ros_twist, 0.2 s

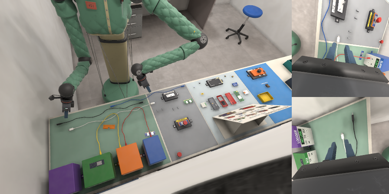R 716 -251 985, 42 -29 -86, -88 -34 -32, 27. L 516 336 985, 22 43 -87, 92 21 34, 27. Base. Camera 1122 243 1949, -49 6 -87, 4 100 5

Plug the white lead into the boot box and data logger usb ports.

right_twist: {linear: {x: 0.071, y: -0.030, z: -0.163}, angular: {x: 0.07, y: 0.23, z: 0.11}}
right_gripper: {position: 0.027}
left_twist: {linear: {x: 0.053, y: 0.042, z: -0.160}, angular: {x: -0.13, y: 0.15, z: 0.01}}
left_gripper: {position: 0.027}
cmd_vel: {linear: {x: 0.000, y: 0.000}, angular: {z: 0.00}}
